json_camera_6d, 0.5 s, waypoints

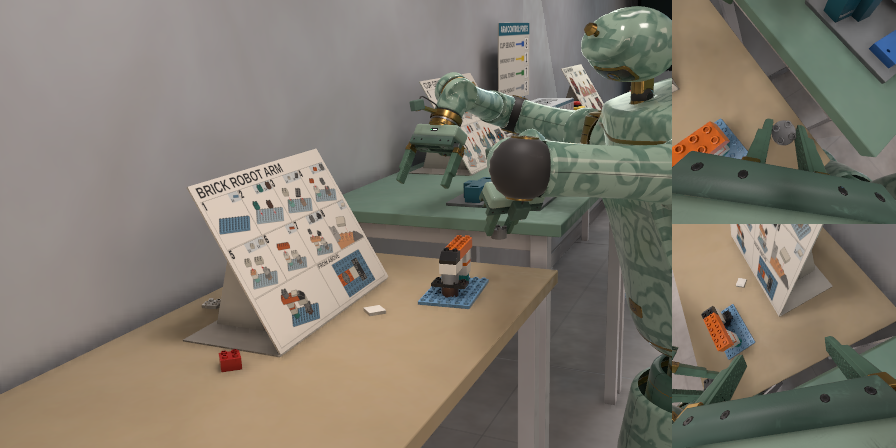R 185 -94 1601, -36 91 -20, -70 -12 70, 109. L 325 7 1512, -11 63 77, 97 -11 22, 31. Base. Camera 1230, -5 -97 -23
{"right": {"position": [0.185, -0.094, 1.601], "rotation": [-0.614, -0.395, -0.683, -0.702, -0.124, 0.702], "gripper": 0.109}, "left": {"position": [0.325, 0.007, 1.512], "rotation": [-0.223, -0.772, 0.596, 0.969, -0.107, 0.223], "gripper": 0.031}, "base": [0.000, 0.000, 0.000]}

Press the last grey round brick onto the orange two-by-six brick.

{"right": {"position": [0.185, -0.094, 1.601], "rotation": [-0.614, -0.395, -0.684, -0.702, -0.124, 0.702], "gripper": 0.109}, "left": {"position": [0.247, -0.012, 1.439], "rotation": [-0.490, -0.730, 0.477, 0.811, -0.181, 0.556], "gripper": 0.028}, "base": [0.000, 0.000, 0.000]}
